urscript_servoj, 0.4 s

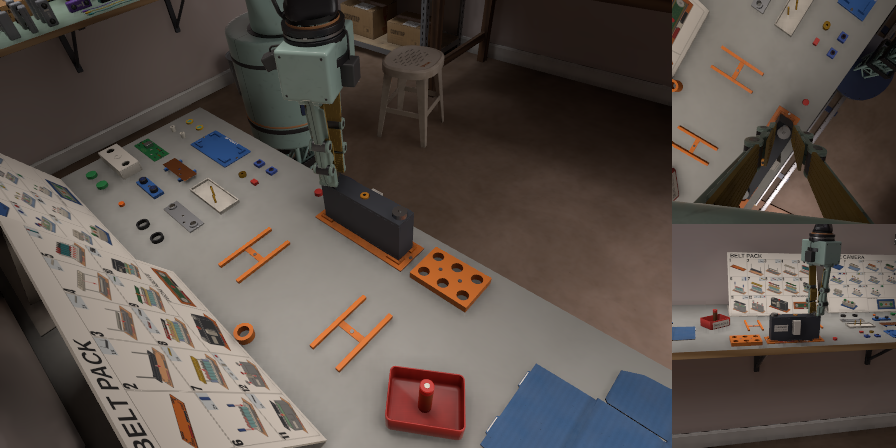R joints 33 32 120 0 28 122, 572 -350 122, 0 0 -100, -43 90 0, 31. Torso joints 144. Base. Camera 1051 -761 606, -54 46 -71, 71 70 -9
servoj([0.5732, 0.5672, 2.0917, 0.0036, 0.4822, 2.1217])
rq_move(210)
set_torso([0.144])
set_base([0.000, 0.000, 0.0000])

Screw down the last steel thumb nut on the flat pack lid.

servoj([0.5732, 0.5674, 2.0912, 0.0032, 0.4832, 1.4682])
set_base([0.000, 0.000, -0.0001])
